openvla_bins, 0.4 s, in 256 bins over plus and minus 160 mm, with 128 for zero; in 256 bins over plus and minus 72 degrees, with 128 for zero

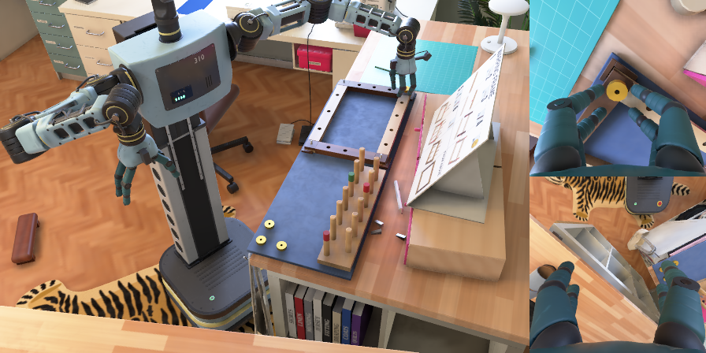R -274 13 1235, 8 72 69, 78 -47 40, 112, tips 19 -66 131, 19 66 131, -19 66 131, -19 -66 131. L 476 -304 1833, 9 72 69, 20 66 -72, 34, tips 19 25 131, 19 -25 131, -19 -24 131, -19 24 131. Base. Camera 2049, -9 -72 -69

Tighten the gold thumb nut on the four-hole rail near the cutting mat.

128 128 128 128 128 128 255 128 128 128 128 128 128 128 128 128 128 128 128 139 132 122 120 62 66 76 128 128 128 128 128 128 128 128 128 128 128 128 128 128 128
